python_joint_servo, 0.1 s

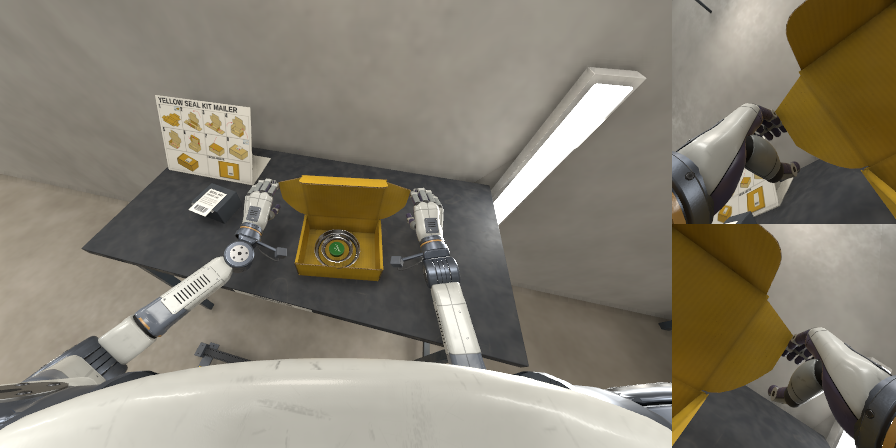R joints -10 8 -1 110 -8 -3 16, 569 -224 173, 86 5 -51, 50 2 86, 51, tips 15 14 124, 20 80 125, 4 80 125, -12 81 122, -27 83 109. L joints 12 41 -41 103 103 30 -65, 603 184 173, 85 -19 -50, -49 11 -87, 52, tips 15 -13 125, 21 -80 125, 4 -80 125, -13 -81 121, -27 -83 109. Torso joints 844. Base. Head 0 54. Camera 123 0 686, 59 0 -81, 0 -100 0
right.servo_j([-0.176, 0.134, -0.022, 1.915, -0.144, -0.048, 0.279])
right.gripper.move(0.051)
right.move_thumb(0.015, 0.014, 0.124)
right.move_index(0.020, 0.080, 0.125)
right.move_middle(0.004, 0.080, 0.125)
right.move_ring(-0.012, 0.081, 0.122)
right.move_little(-0.027, 0.083, 0.109)
left.servo_j([0.203, 0.712, -0.721, 1.794, 1.794, 0.522, -1.138])
left.gripper.move(0.052)
left.move_thumb(0.015, -0.013, 0.125)
left.move_index(0.021, -0.080, 0.125)
left.move_middle(0.004, -0.080, 0.125)
left.move_ring(-0.013, -0.081, 0.121)
left.move_little(-0.027, -0.083, 0.109)
torso.move(0.844)
base.move(0.000, 0.000, 0.000)
head.move(0.001, 0.938)

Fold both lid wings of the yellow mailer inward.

right.servo_j([-0.205, 0.121, -0.025, 1.943, -0.152, -0.047, 0.271])
right.gripper.move(0.052)
right.move_index(0.021, 0.080, 0.125)
left.servo_j([0.178, 0.720, -0.722, 1.828, 1.800, 0.538, -1.156])
left.move_thumb(0.015, -0.013, 0.124)
head.move(0.003, 0.937)
